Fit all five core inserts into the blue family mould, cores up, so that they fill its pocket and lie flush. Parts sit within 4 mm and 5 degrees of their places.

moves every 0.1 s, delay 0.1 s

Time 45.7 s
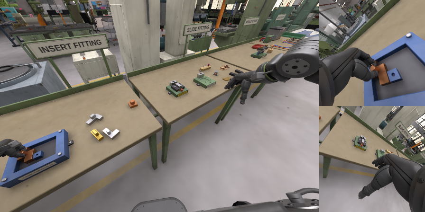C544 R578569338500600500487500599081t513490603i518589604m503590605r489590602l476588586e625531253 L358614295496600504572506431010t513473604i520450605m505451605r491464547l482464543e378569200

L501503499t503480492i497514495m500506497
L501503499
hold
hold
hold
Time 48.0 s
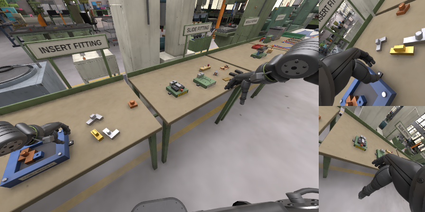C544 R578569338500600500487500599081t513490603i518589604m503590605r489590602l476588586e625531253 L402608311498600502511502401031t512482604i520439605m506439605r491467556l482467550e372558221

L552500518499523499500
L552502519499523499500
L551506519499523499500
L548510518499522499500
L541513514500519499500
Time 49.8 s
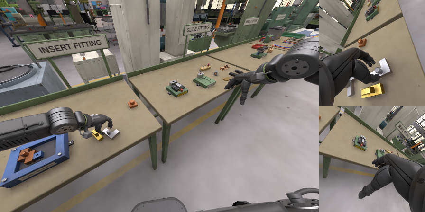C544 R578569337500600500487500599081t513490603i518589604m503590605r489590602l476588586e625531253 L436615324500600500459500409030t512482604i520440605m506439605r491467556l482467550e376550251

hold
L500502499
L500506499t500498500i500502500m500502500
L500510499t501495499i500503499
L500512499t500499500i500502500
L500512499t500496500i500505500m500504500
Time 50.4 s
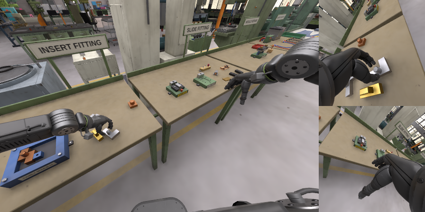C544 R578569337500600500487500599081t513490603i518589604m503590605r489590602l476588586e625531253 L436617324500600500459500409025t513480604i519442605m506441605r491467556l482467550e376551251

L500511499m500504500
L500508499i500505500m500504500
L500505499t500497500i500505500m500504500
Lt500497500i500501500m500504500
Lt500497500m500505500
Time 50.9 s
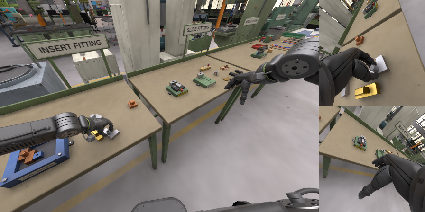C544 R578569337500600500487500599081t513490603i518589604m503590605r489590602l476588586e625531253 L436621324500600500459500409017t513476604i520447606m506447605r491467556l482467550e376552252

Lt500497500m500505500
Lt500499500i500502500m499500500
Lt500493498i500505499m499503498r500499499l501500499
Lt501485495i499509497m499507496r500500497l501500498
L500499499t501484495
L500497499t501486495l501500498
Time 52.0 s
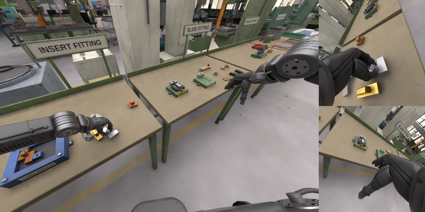C544 R578569337500600500487500599081t513490603i518589604m503590605r489590602l476588586e625531253 L435618324500600500459500409010t513472604i520448606m505450604r492467551l483467546e376552251

L472462490502485500500r500500498l500499498
L463472487502480500500r500499498
L459483486502478500500
L457493486502476499500
L456497486502476499500
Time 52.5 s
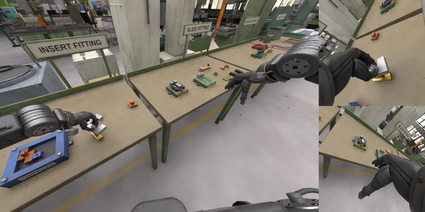C544 R578569337500600500487500599081t513490603i518589604m503590605r489590602l476588586e625531253 L423605320500600502482502402010t513472604i520449605m505451605r492466548l482466544e373552237

L456498485502476499500
L456498485502476500500r500499499l500499499
L457499485502476500500
L457499485502476499500
L456499485502476499500e504512475
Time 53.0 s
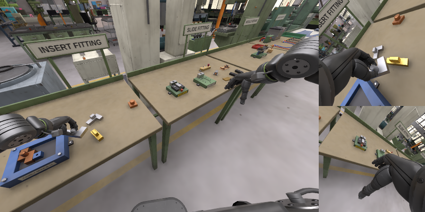C544 R578569337500600500487500599081t513490603i518589604m503590605r489590602l476588586e625531253 L402604313500600506522506403010t512472604i520449605m505451605r492465548l482465543e373559219

L456498485502476499500e504512478
L456498486502476499500r500499499e504512481
L457498486502477499500
L460498487502478499500
L464500487502480499500
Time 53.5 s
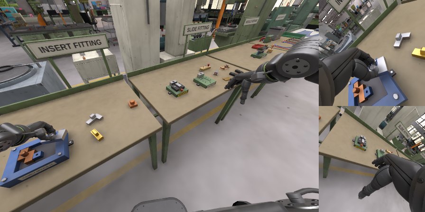C544 R578569337500600500487500599081t513490603i518589604m503590605r489590602l476588586e625531253 L384604308500600509552507415010t512472604i520449605m505451605r492464547l482465543e374563211

L474505490502485499500
L484509494501491500500
L493511497501496500500
L498509498
L500505499
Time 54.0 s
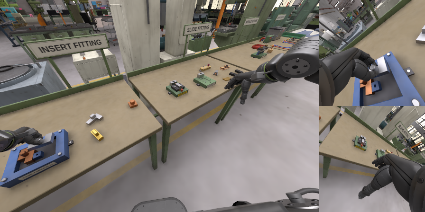C544 R578569338500600500487500599081t513490603i518589604m503590605r489590602l476588586e625531253 L373608305500599511569508428010t512472604i520449605m505451605r492464547l482465542e375564208

hold
L501499499
hold
hold
hold
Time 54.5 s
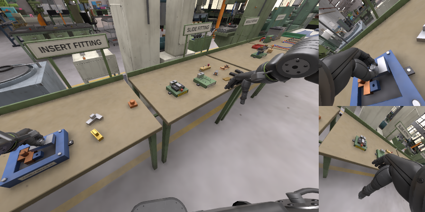C544 R578569337500600500487500599081t513490603i518589604m503590605r489590602l476588586e625531253 L373610305499599511569508428010t512472604i520449605m505451605r492464547l482465542e375564208

hold
L501497499
L502496499
Lt503480492i497514495
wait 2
L501498499500499500500
L501499498501496500500
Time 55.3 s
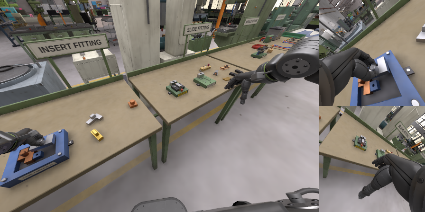C544 R578569337500600500487500599081t513490603i518589604m503590605r489590602l476588586e625531253 L373609305499599511569508428010t512472604i520449606m505451605r492464547l482465542e375564208

L502500498502493500500
L502502498502492500500
L502503499501494500500
L501504499
L501504499
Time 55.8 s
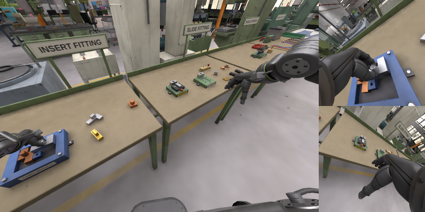C544 R578569337500600500487500599081t513490603i518589604m503590605r489590602l476588586e625531253 L374611305499599513575509434010t512472604i520449606m505451605r492464547l482465542e375563209

L501504498
L502505499
L501504499
L501504499
L501504499
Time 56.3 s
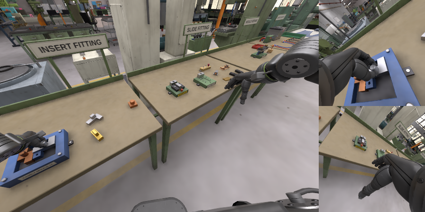C544 R578569338500600500487500599081t513490603i518589604m503590605r489590602l476588586e625531253 L374614304498599512575509435010t512472604i520449606m505451605r492464547l482465542e375563210

L501504499
L501502499
L501501499
hold
hold
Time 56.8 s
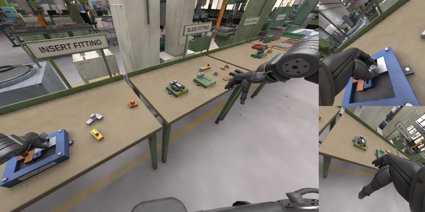C544 R578569338500600500487500599081t513490603i518589604m503590605r489590602l476588586e625531253 L373615305498599513575510435010t512472604i520449606m505451605r492464547l482465542e374563210

L501501499t503485495i498511496m500506498
L501500499t501495499i499504499m500502499
L501498499t500501500i500499500m500499500
L501495500t500501500i500499500m500499500
L504488502500501500500t500502500i500498500m500498500
L509482507500503501500t500499500i500501500m500500499
L518480515500506501500t500503500i500497500m500498500
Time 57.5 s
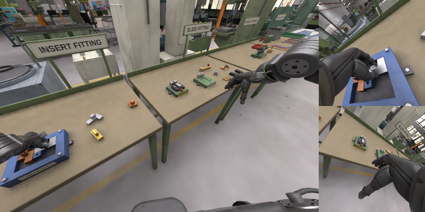C544 R578569338500600500487500599081t513490603i518589604m503590605r489590602l476588586e625531253 L374614305498599512575509434014t512475604i520447606m504448605r492464547l482465542e374563210

L528481524499509501500t500508500i500491499m500492499r500500502l500501503
L537486534498513501500t501514500i500486499m500486500r500501503
L544490541498516501500m501488500r500502506l500502505
L548495544498517502500i500494500l500501502
L549497545498518502500
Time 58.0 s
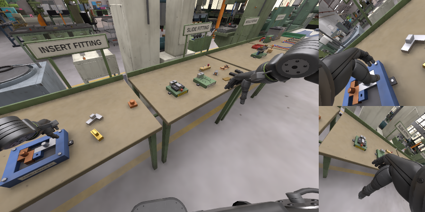C544 R578569338500600500487500599081t513490603i518589604m503590605r489590602l476588586e625531253 L386607317498599510564509424038t513486604i520435605m505435605r492465550l482466546e372557224

L549499545498518501500r500500502l501500501
L550499546498518500500r500500502e514481561
L550499545498518500500e518482559
L549498545498518501500r500500502l500500501e522484557
L549498545499518501500l500500502e526489555
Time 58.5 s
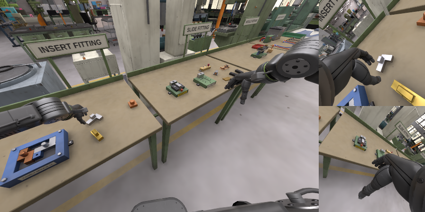C544 R578569337500600500487500599081t513490603i518589604m503590605r489590602l476588586e625531253 L408607337499600507540507409043t513488604i520433605m505433605r492466554l482467548e376548251

L549499546499518500500e529491552
L549499546499518500500
L549499546499517500500
L549500546499517500500
L548502546499517500500
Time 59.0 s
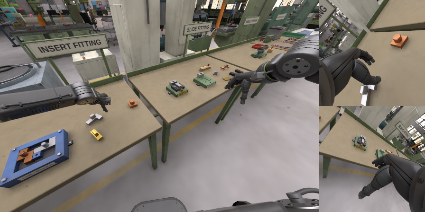C544 R578569337500600500487500599081t513490603i518589604m503590605r489590602l476588586e625531253 L432607360499600503511503401043t513489604i520433605m505433605r492466556l482467550e393544279

L547506544499517500500e544506540
L544510542499517499500e546512538
L537513535499514499500e542515531
L528515527500511499500
L516512517
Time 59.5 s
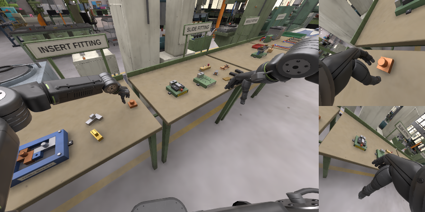C544 R578569337500600500487500599081t513490603i518589604m503590605r489590602l476588586e625531252 L451610377500600500488500401043t513488604i520433605m505433605r492466556l482467550e408548292

L507509509501503500500
hold
hold
hold
hold
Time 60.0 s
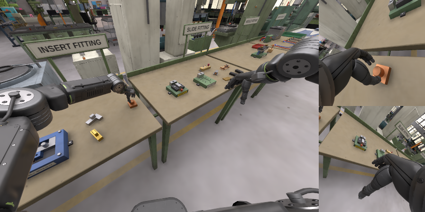C544 R578569337500600500487500599081t513490603i518589604m503590605r489590602l476588586e625531252 L456614382500600500482500402043t513489604i520433605m505433605r492466556l482467550e414551296

hold
L498499499
L497500499
hold
hold
L499499498
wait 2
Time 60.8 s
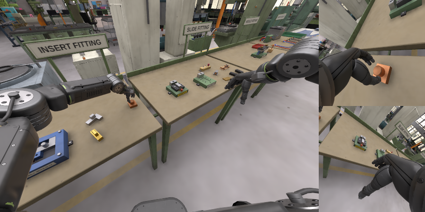C544 R578569337500600500487500599081t513490603i518589604m503590605r489590602l476588586e625531252 L455614382500600500483500402043t513489604i520433605m505433605r492466556l482467550e414552296

L499502499
L499505499t500498500i500502500m500502500
L499509499t500493500i500503500r500500499
L499511499t500498500i500502500r499500500
L499512499t500495500i500505500m500504500
L499511499i500505500m500504500
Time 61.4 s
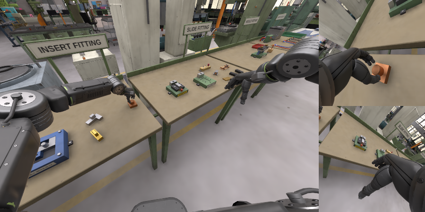C544 R578569337500600500487500599081t513490603i518589604m503590605r489590602l476588586e625531252 L455617382500600500482500402037t513484604i520435605m505435605r492466555l482467550e414553296

L499508498t500496500i500505500m500504500
L499505498t500497500i500505500m500504500r501500500
Lt500497500i500505500m500504500
Lt500497500i499500500m500504500
Lt500501500m500504500
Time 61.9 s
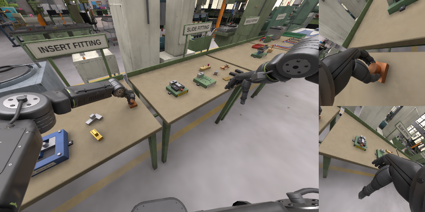C544 R578569337500600500487500599081t513490603i518589604m503590605r489590602l476588586e625531252 L455620382500600500482500402027t513481604i520441606m505442605r492466556l482467550e414555296

L500500499500501500500t500496499i499504499m500501499
Lt501487497i499510498m500505498r500500498l500500498
Lt501482495i499511497m500507497
Lr500500497
Lt501482495l501500498
Li499510498r500500498
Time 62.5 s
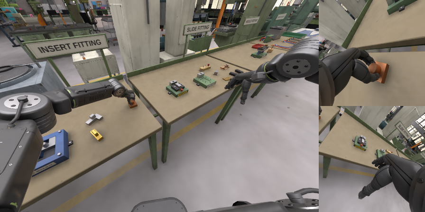C544 R578569337500600500487500599081t513490603i518589604m503590605r489590602l476588586e625531252 L455621382500600500482500402025t513480604i520442605m506443604r492466553l482467548e415555296

Lt502482495m499507498r500500498l501500498
L500499498t502481495r499500498l500500498
Li499511497r499500498
Lt502480494r500500498l500500498
Lm500508497r500499498
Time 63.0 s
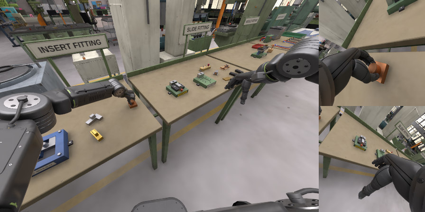C544 R578569337500600500487500599081t513490603i518589604m503590605r489590602l476588586e625531252 L455621382500600500482500402024t512480604i520442605m505443605r492467550l482467545e415555296

Lt503479494r500499498l500499499
Li498512497l500499499
L499497499t503478493r500499499
L499492499m500509497l500499499
L498482498t503477493i499513496r500499499
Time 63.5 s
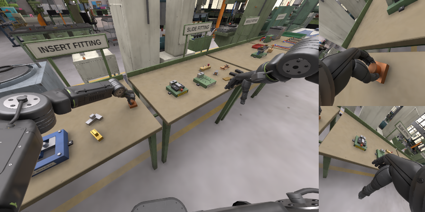C544 R578569337500600500487500599081t513490603i518589604m503590605r489590602l476588586e625531252 L455620382500600500482500402024t512479604i520442606m505443605r492465548l482466543e414555296

L496469495t503476492e493481495
L490459487i498514496m500510496r500499499
L482454477501499500500
L472461467
L463472459
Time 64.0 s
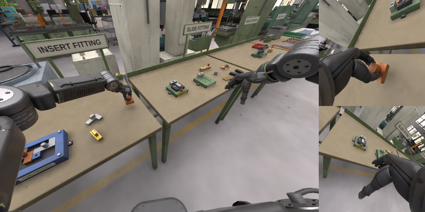C544 R578569337500600500487500599081t513490603i518589604m503590605r489590602l476588586e625531252 L451607377500600501482501402024t512479604i520442606m505443605r492464547l482465543e409548292

L457483453499499500500
L455491449e456495456
L454496448499499500500e458498451
L455498447e461502448
L455498448500498499500e464507444
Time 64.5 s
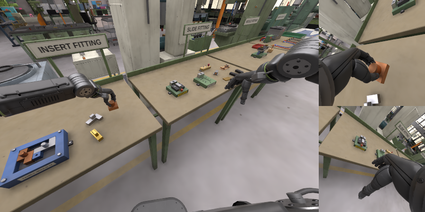C544 R578569337500600500487500599081t513490603i518589604m503590605r489590602l476588586e625531252 L433602357500600501484501401024t512479604i520442606m505443605r492464547l482465543e389543274

L455498447e468510441
L454498448e473512439
L454498448499499500500
L454498448
L455498448499499500500
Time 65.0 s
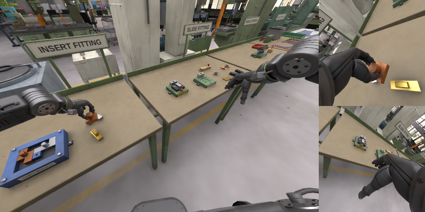C544 R578569337500600500487500599081t513490603i518589604m503590605r489590602l476588586e625531252 L412602334501600501486501401024t512479604i520442606m505443605r492464547l482465543e375548247

L455498448500499500500
L455498448500498500500
L455498448
L456498449
L460499453499499501500
